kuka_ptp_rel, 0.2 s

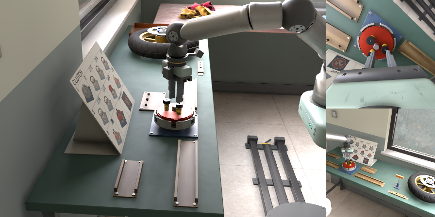R joints -48 55 -63 85 50 71 121, 614 121 123, 0 0 -100, -62 78 0, 31. Torso joints 487. Base. Camera 586 1380 700, 5 -90 -44, -100 -6 2

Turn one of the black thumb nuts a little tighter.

PTP_REL {A1 3.23, A2 -1.82, A3 4.87, A4 -1.91, A5 -4.12, A6 -1.53, A7 -20.34}
